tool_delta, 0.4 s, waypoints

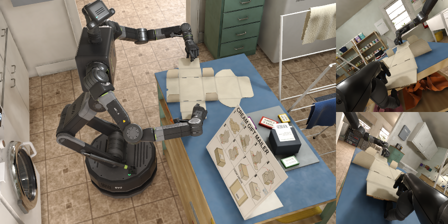R 98 1395 1265, 1 88 47, 26 -46 85, 25, tips 16 19 107, 16 75 108, 6 44 75, -10 40 66, -21 39 59. L 89 1395 1742, 3 88 -47, -29 46 84, 25, tips 16 -19 107, 16 -75 108, 6 -44 74, -10 -40 66, -21 -39 60. Base. Camera 1412, -3 73 68, 100 4 0

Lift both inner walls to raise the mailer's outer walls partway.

R505516500494502499480t501515496i502485494m500500497r500501498l500501497 L505484500506502500492t501494499i501507500m499500500r499500500l500500499 B500500500
